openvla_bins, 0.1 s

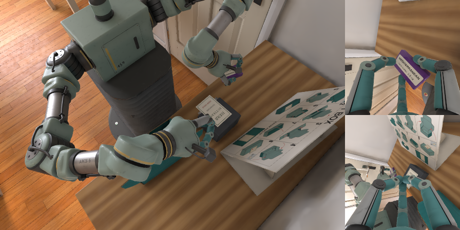R 95 27 557, 71 -22 66, -39 66 64, 0, tips 0 -7 146, 6 5 147, -7 5 146. L 234 -175 828, 68 7 73, 0 100 -10, 48, tips 0 35 146, 22 -13 144, -30 -19 146. Base. Camera 804, -7 -42 -90

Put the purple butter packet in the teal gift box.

128 128 128 128 128 128 0 128 128 128 128 128 128 128 128 128 112 141 121 129 135 142 57 128 128 128 128 128 128 128 128 128 128 128 128
